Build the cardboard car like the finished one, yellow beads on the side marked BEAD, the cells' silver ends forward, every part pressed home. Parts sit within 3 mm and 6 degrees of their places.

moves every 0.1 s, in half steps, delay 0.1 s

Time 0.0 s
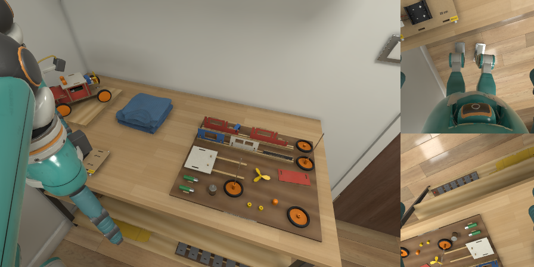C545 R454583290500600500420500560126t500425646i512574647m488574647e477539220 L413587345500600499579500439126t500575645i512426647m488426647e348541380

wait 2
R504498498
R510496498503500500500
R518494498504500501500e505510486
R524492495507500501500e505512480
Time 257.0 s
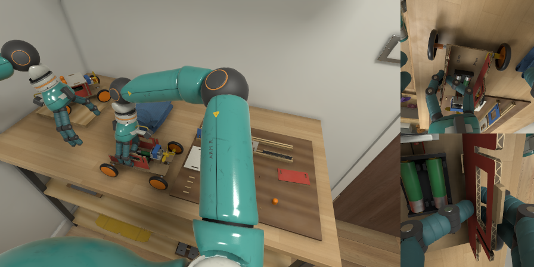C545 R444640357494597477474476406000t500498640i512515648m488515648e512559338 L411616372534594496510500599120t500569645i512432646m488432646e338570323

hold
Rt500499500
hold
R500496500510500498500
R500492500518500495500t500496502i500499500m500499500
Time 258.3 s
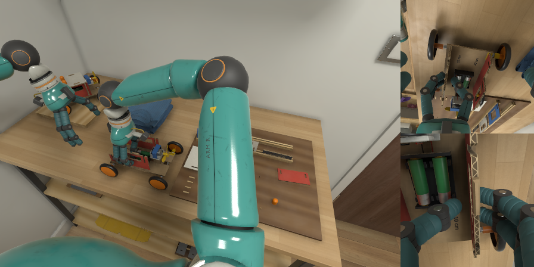C545 R444638357499600493474493404012t500486645i512515647m488515647e510552335 L411616372534594496510500599120t500569645i512432646m488432646e338570323

R498502496500498500500
R495502493
R495502493499498499500
hold
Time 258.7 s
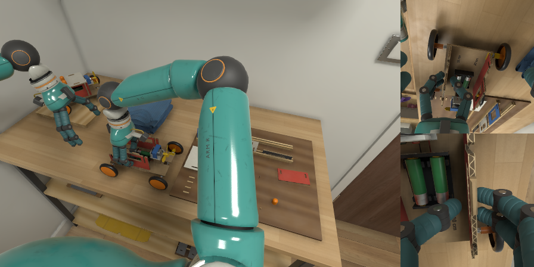C545 R444639357499600493475493403012t500485645i512515647m488515647e509552335 L411616372534594496510500599120t500569645i512432646m488432646e338570323

hold
hold
Rt500504501i500495500m500494500
hold
Rt500505500i500495500m500494500
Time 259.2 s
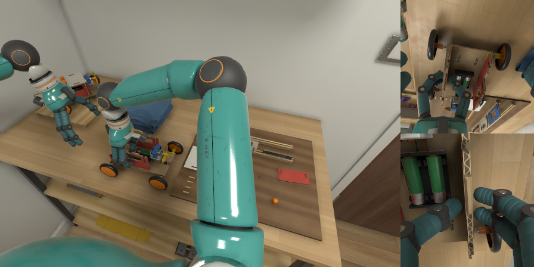C545 R444639356500600493475493403011t500486645i512514647m488513647e509552335 L411616372534594496510500599120t500569645i512432646m488432646e338570323

Rt500506500i500495500m500494500
Rt500506500i500495500m500495500
Rt500501499i500497499m500498499
Rt500511494i500492496m500490495
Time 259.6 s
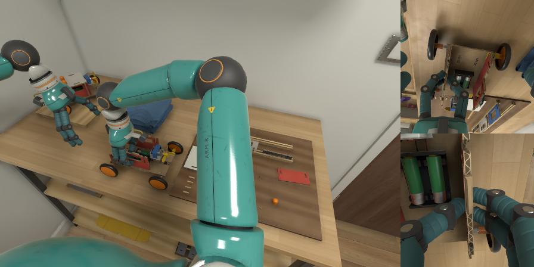C545 R444639356500600493475493403001t500491647i512509647m488508648e509552335 L411616372534594496510500599120t500569645i512432646m488432646e338570323

R500502500t500522487i500484491m500482490
Rt500529481i500479488m500477487
Rt500528482
Rt500527483i500480489
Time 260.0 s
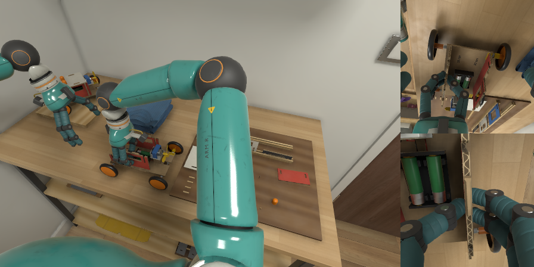C545 R444639356500600493475493403000t500492645i512507646m488507647e509552335 L411616372534594496510500599120t500569645i512432646m488432646e338570323

hold
hold
R500508500
R500516500
R500514500
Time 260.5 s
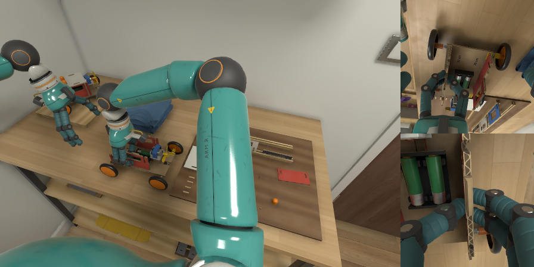C545 R443639356499600493475493403000t500492645i512507646m488507646e509552335 L411616372534594496510500599120t500569645i512432646m488432646e338570323

hold
hold
hold
hold
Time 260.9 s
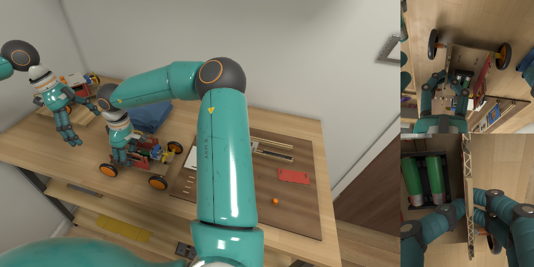C545 R443640356499600493475493403000t500493645i512507646m488507646e509553336 L411616372534594496510500599120t500569645i512432646m488432646e338570323

hold
R503518500
R503524500
R504524498
hold
